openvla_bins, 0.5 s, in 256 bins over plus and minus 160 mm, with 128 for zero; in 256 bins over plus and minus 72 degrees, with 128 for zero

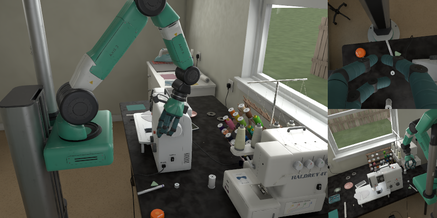R -1 97 1076, -35 91 22, -16 -29 94, 5, tips 18 -15 147, 18 6 145, -18 48 147, -18 5 136. Camera 795, 0 -92 -40

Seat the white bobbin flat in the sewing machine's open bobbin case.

151 228 151 148 117 139 10 128 128 128 128 128 128 128 128 128 128 128 128
